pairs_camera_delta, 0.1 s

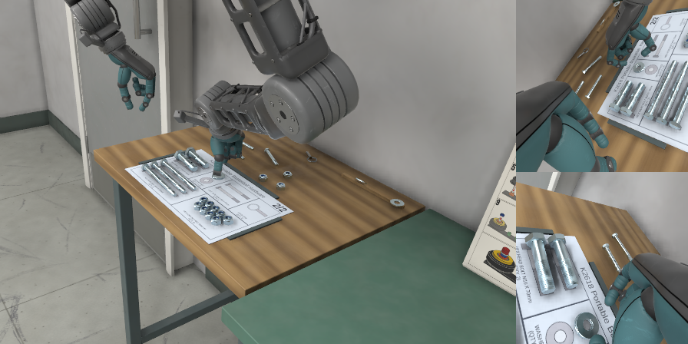R -81 -6 1188, -6 89 46, 20 -44 88, 23, tips 17 20 108, 17 73 108, 7 44 67, -10 41 60. L -290 -160 1228, -15 88 45, -99 -10 -13, 4, tips 15 -33 124, 16 -61 126, 6 -44 74, -10 -40 66. Base. Camera 568, 5 -89 -46

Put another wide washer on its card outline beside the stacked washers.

R: position x=+45 y=-8 z=-6 rotation rx=+0.7 ry=-5.5 rz=-4.1 grip=+2 thumb thumb_x=+0 thumb_y=-1 thumb_z=-1 index index_x=+0 index_y=+2 index_z=+0 middle middle_x=+0 middle_y=+0 middle_z=+5 ring ring_x=+0 ring_y=-1 ring_z=+5 | L: position x=+1 y=+0 z=+0 thumb thumb_x=+0 thumb_y=+0 thumb_z=+0 index index_x=+0 index_y=+1 index_z=+0 middle middle_x=+0 middle_y=+0 middle_z=+0 ring ring_x=+0 ring_y=-1 ring_z=-1 | base forward=+0 left=+0 turn_left=+0.0
